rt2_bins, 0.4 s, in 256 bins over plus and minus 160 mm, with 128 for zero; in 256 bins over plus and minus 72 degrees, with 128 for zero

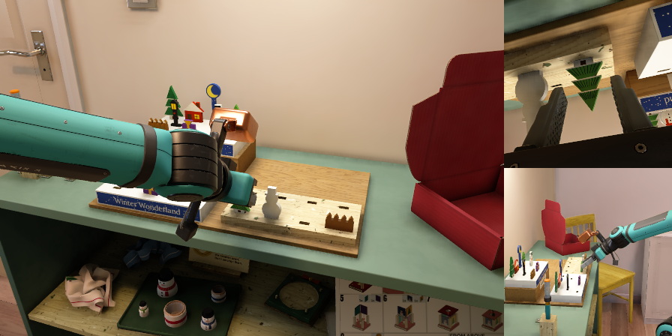R 365 -363 69, 69 -35 -64, 45 89 0, 46. Camera -290 -325 454, 89 -9 -45, -10 -99 -1

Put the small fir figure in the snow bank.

0 135 124 121 128 128 128 148
